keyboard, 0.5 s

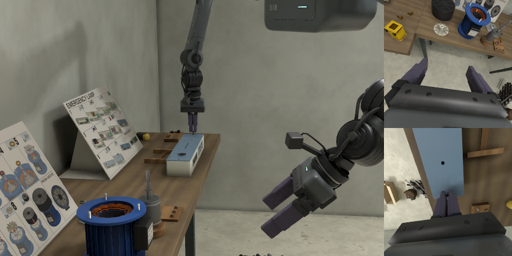R -3 477 1980, 0 100 0, -99 0 12, 7. L 140 371 859, -70 69 19, 16 -11 98, 94. Base. Camera 1383, 0 23 97, 100 2 0

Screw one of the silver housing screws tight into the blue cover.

R> f8 x7
